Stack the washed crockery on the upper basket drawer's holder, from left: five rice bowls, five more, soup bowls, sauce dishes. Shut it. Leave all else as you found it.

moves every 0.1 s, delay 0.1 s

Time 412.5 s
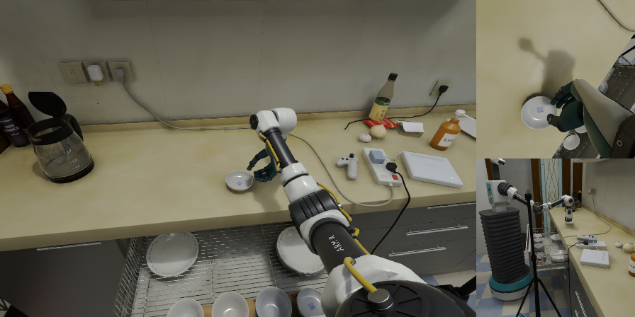C538 R519639410427568498568573502019t515530624i521564625m504564625r487565621l472567609e545602329 E462537

hold
R501498498
R501498497
hold
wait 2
R502507500
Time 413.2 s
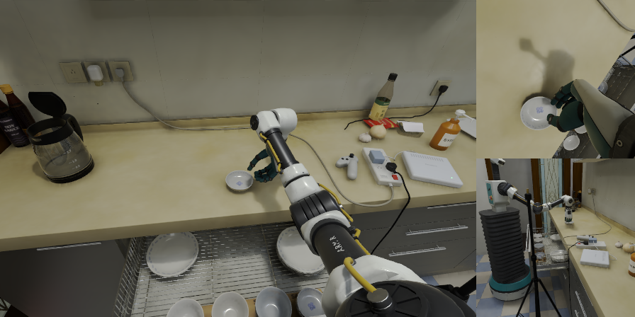C538 R519639410427568498568573502019t515530624i521564625m504564625r487565621l472567609e546602329 E462537

R503515502
R503518503
R503515503
R503510501
R501507500
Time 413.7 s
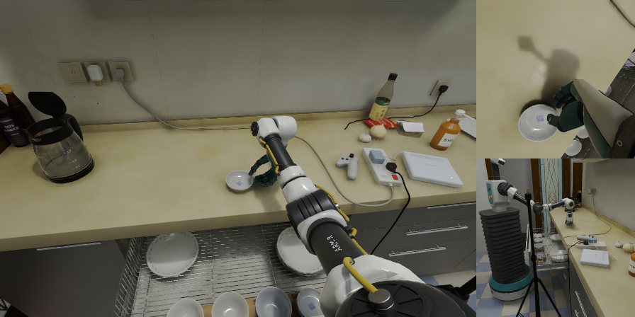C538 R521648411427568498568573502019t515530624i521564625m504564625r487565621l472567609e544602329 E462537

R496507499
R491507498
R493503498
hold
hold
